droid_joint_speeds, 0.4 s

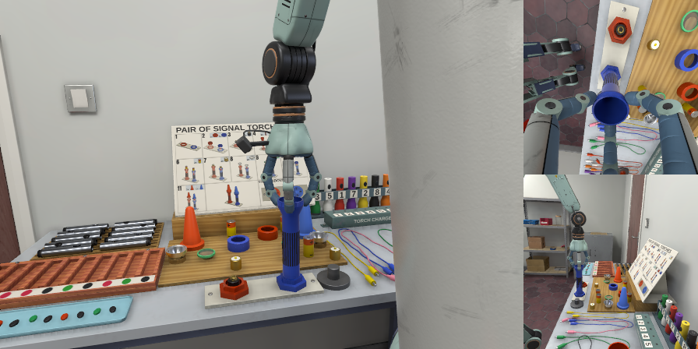R joints 0 18 127 0 28 34, 363 -1 183, 0 0 -100, 82 -57 0, 44, tips 0 -30 146, 25 15 146, -26 14 146. Torso joints 272. Base. Camera -134 303 351, 88 -43 -19, -45 -89 -3

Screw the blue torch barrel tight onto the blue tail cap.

[0.01, 0.00, 0.00, 0.02, 0.00, 2.19, 0.80, 0.000, 0.000, 0.000, 0.003, -0.002, 0.000, 0.002, 0.004, 0.000, 0.000, 0.000, 0.000, 0.000]
